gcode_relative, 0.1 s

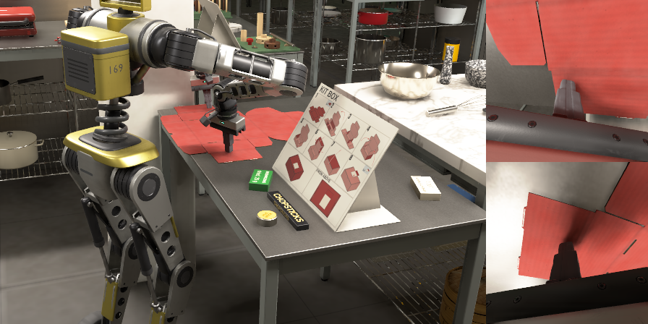R 342 -114 822, 17 6 -98, -7 100 5, 0. L 623 254 822, 18 -4 -98, -69 71 -15, 0. Base. Camera -1051 -1400 1583, 69 61 -39, 67 -74 2

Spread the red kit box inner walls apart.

T1 G91 G1 X1.5 Y-3.6 Z-2.7
T2 G91 G1 X-5.3 Y0.6 Z-2.3
